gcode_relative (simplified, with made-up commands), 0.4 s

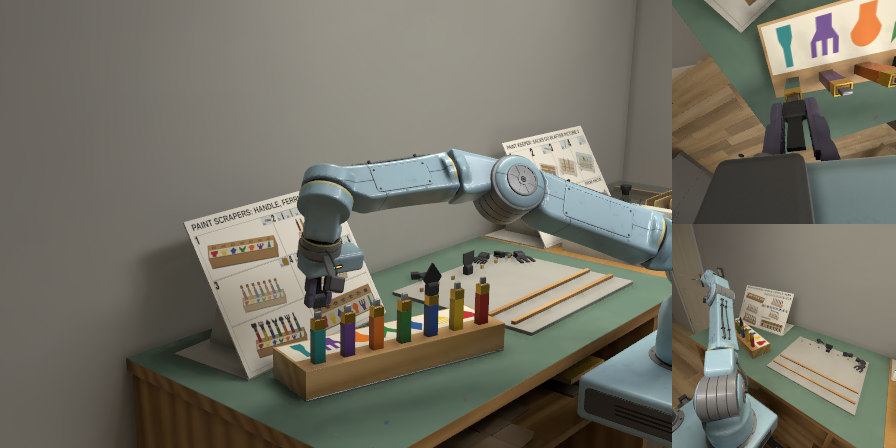R 483 574 1021, 24 -7 -97, -28 -96 0, 21. Base. Camera -519 1579 1526, 66 -70 -26, -73 -69 0

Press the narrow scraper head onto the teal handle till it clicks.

G91 G1 X0.4 Y0.6 Z-10.1 A0.0 B0.0 C0.0 S0.2
